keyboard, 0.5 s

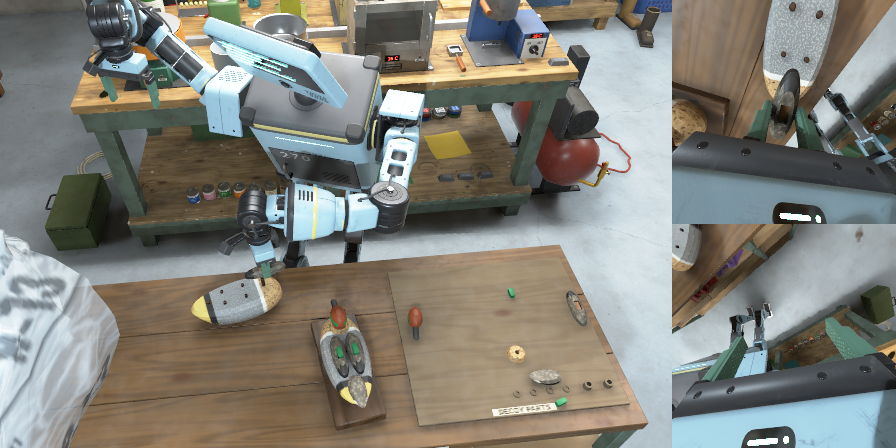R -518 776 1139, 0 100 0, -96 0 27, 110. L -197 1075 834, 1 100 1, -35 0 94, 33. Base. Camera 1221, -1 74 67, 100 1 0

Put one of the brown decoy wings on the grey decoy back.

L> a84 f29 s10 q1 x10
